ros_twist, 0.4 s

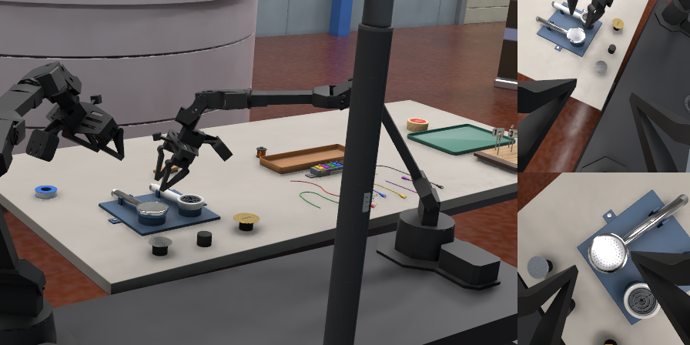R 408 9 104, 13 38 -92, 95 -32 0, 66. L 239 226 250, 14 -60 -79, -96 -27 3, 66. Camera -1165 890 760, 77 -55 -33, -56 -82 7

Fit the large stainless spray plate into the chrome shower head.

right_twist: {linear: {x: -0.037, y: -0.050, z: 0.117}, angular: {x: 0.26, y: -0.08, z: -0.01}}
right_gripper: {position: 0.066}
left_twist: {linear: {x: 0.000, y: 0.000, z: 0.000}, angular: {x: 0.00, y: 0.00, z: 0.00}}
left_gripper: {position: 0.066}
